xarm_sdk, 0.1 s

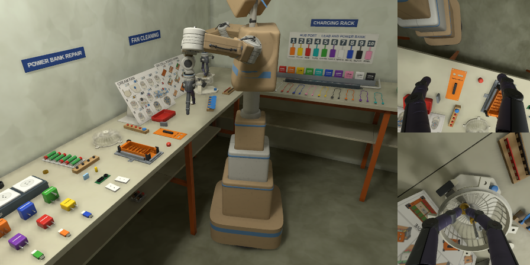R 388 -604 984, -1 0 -100, -64 77 1, 6, tips 0 -11 146, 0 11 147. L 315 276 1049, 1 0 -100, 0 100 0, 126, tips 0 75 146, 0 -74 147. Base. Camera -4 1596 1587, 19 -87 -46, -98 -19 -4
right.set_servo_cartesian([388.3, -604.5, 984.3, 179.5, -0.3, -140.3])
right.set_gripper_position(38)
right.move_thumb(0.0, -11.4, 146.1)
right.move_index(0.0, 10.8, 147.4)
left.set_servo_cartesian([314.6, 276.4, 1049.0, -179.9, 0.3, 179.9])
left.set_gripper_position(850)
left.move_thumb(0.0, 74.6, 146.0)
left.move_index(0.0, -74.0, 146.6)
base.move(0.0, 0.0, 0.0)

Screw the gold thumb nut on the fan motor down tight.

right.set_servo_cartesian([388.1, -603.9, 984.3, 179.5, 0.0, -109.9])
right.set_gripper_position(26)
right.move_thumb(0.0, -10.6, 145.6)
right.move_index(0.0, 10.4, 147.1)
left.set_servo_cartesian([314.6, 276.5, 1049.1, -179.9, 0.3, 179.9])
base.move(-0.1, 0.0, 0.0)
